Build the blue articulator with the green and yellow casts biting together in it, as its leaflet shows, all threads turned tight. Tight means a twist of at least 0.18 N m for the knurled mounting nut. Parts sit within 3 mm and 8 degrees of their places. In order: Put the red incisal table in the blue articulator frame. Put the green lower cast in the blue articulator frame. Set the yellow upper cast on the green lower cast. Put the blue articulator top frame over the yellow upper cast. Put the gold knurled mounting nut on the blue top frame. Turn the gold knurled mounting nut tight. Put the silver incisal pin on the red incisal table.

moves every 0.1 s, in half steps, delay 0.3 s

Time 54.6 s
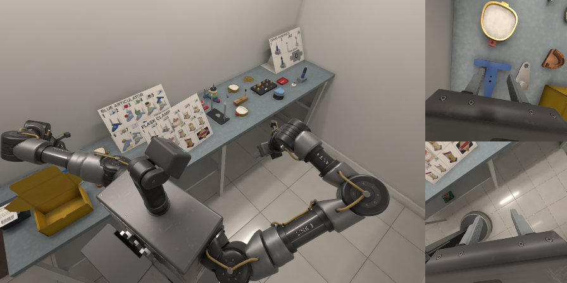C549 R559692392486591538594500535062e600631312 L299760429518597514561500421050e322662375

hold
L501502502
hold
hold
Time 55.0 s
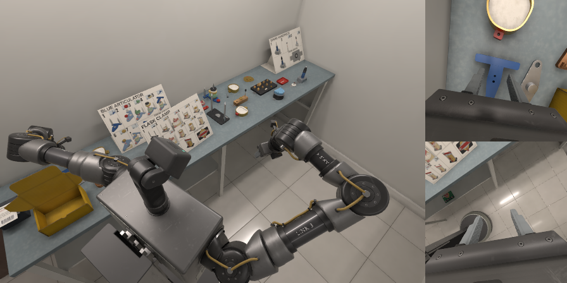C549 R559692392486591538594500535062e600631312 L298766429517598514562500422050e322665376

hold
L502508499e500514500
L502516499
L503526500
L500532500
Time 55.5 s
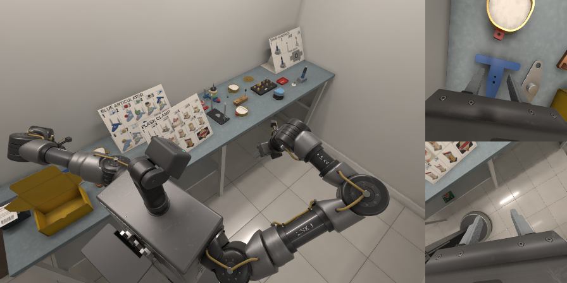C549 R559692392486591538594500535062e600631312 L298767429517598514562500422050e322666377

L501532502
L500528500
L502522499
L502518499
